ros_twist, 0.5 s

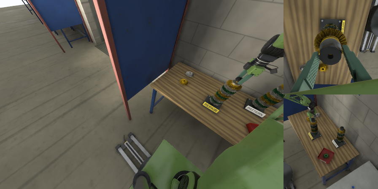R 812 48 321, 0 0 -100, -97 -24 0, 55. Base. Camera -5 244 801, 44 40 -81, 67 -74 0

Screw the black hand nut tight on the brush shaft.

twist: {linear: {x: 0.000, y: 0.000, z: 0.000}, angular: {x: 0.00, y: 0.00, z: 1.57}}
gripper: {position: 0.055}
cmd_vel: {linear: {x: 0.000, y: 0.000}, angular: {z: 0.000}}
